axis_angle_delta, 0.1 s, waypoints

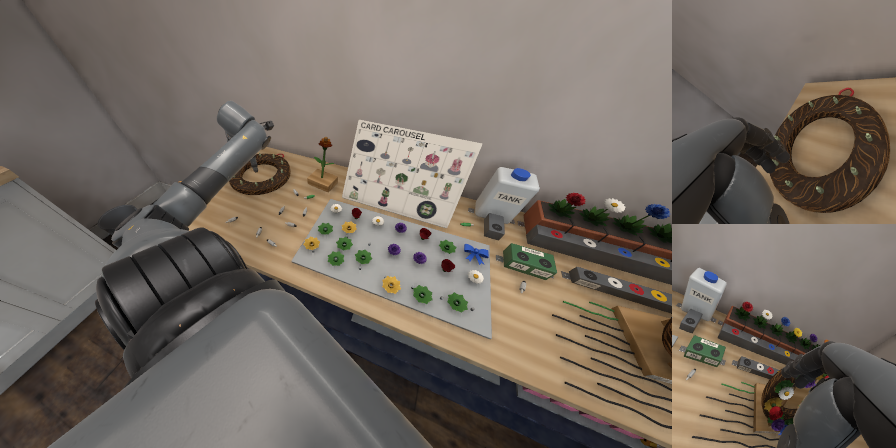R 520 -312 419, 0 0 -100, 100 0 0, 96, tips 17 -13 122, 29 106 123, 6 107 125, -18 107 121. L 375 759 177, 0 -2 -100, -21 -98 1, 75, tips 17 -1 124, 28 -92 125, 6 -93 125, -13 -40 66. Base. Head 45 50. Camera 105 55 648, 46 46 -77, 71 -71 0

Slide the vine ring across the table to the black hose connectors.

right position: 0.0 -0.1 0.0; thumb: 0.0 0.0 0.0
left position: 1.6 1.3 -2.0; rotation: 0.19 -0.23 -0.95 1.8; gripper: 7.6; thumb: 0.0 0.1 0.0; index: 0.0 -0.1 0.0; middle: 0.0 0.0 0.0; ring: 0.0 0.0 0.0
base: 0.0 0.0 0.0
head: -0.1 0.0
